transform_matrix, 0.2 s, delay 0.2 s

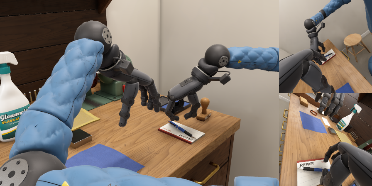R 534 -151 46, 0 0 -100, 68 73 0, 8, tips 16 28 108, 25 61 109, 6 44 65, -13 42 58. L 519 51 145, 0 -2 -100, 1 100 -2, 92, tips 16 7 124, 29 -101 124, 6 -101 124, -17 -101 121. Camera 108 479 424, 65 -68 -36, -73 -69 -2
right matrix: -0.732 0.682 0.004 0.534 0.682 0.732 0.002 -0.151 -0.001 0.004 -1.000 0.046; gripper: 0.008; thumb: 0.016 0.028 0.108; index: 0.025 0.061 0.109; middle: 0.006 0.044 0.065; ring: -0.013 0.042 0.058
left matrix: -1.000 0.007 0.004 0.519 0.007 1.000 -0.018 0.051 -0.004 -0.018 -1.000 0.145; gripper: 0.092; thumb: 0.016 0.007 0.124; index: 0.029 -0.101 0.124; middle: 0.006 -0.101 0.124; ring: -0.017 -0.101 0.121

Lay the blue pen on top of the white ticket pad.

right matrix: -0.732 0.682 0.002 0.533 0.682 0.732 0.002 -0.151 0.000 0.003 -1.000 0.109; gripper: 0.040; thumb: 0.017 0.007 0.118; index: 0.027 0.083 0.117; middle: 0.006 0.044 0.073; ring: -0.013 0.040 0.066
left matrix: -1.000 0.007 0.004 0.519 0.007 1.000 -0.017 0.051 -0.004 -0.017 -1.000 0.145; thumb: 0.017 0.008 0.124
